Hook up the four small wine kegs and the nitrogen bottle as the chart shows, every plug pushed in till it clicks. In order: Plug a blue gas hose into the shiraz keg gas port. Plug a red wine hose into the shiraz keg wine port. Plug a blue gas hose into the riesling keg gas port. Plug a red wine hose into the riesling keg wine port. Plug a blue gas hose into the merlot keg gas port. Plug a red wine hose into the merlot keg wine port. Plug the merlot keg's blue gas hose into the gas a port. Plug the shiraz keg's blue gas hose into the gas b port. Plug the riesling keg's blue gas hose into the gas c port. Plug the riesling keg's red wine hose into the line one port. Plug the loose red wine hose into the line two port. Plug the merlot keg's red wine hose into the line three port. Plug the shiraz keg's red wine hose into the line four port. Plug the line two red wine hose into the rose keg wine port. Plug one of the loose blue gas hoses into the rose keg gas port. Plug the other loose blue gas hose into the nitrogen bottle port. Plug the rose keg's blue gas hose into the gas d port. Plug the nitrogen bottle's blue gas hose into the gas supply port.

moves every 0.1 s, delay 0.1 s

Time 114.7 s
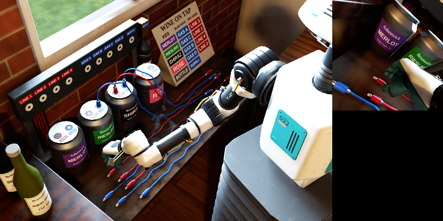C546 R451789453497600495420500561023t515528624i522566625m504566625r487566622l472568609e548725466

R501510500
R501506499
R500502499
R501501499500500500500
hold
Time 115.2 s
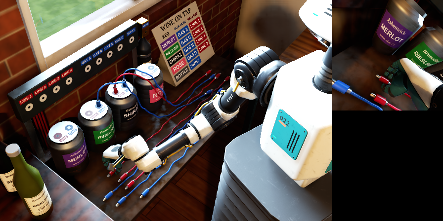C546 R451792453496600495421500561022t515528624i522566625m504565625r487566622l472568609e548725464

hold
R501502499t500505500i499496500m500496500r500495500l500495500
hold
R501503499i500496500m500496500r500495500l500495500
R500503500t501506499i500496500m500496500r500495500l500494500
Ri500496500m500496500r500495500
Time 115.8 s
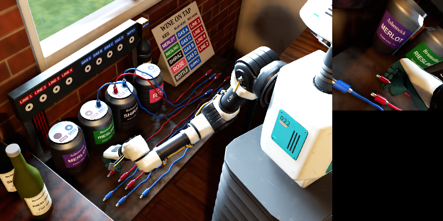C546 R451792453496600495421500561016t514530625i521561625m504560625r487560622l472561609e548725465

Rt501506499i500496500m500496500r500495500l500494500
Rt501501500i500495500m500501500r500495500l500494500
Rt501504499i500499500m500501500r500498500l501499500
Rt501509498i500498499m500499500r500499500
R501500499t502516495i500495497m500497499
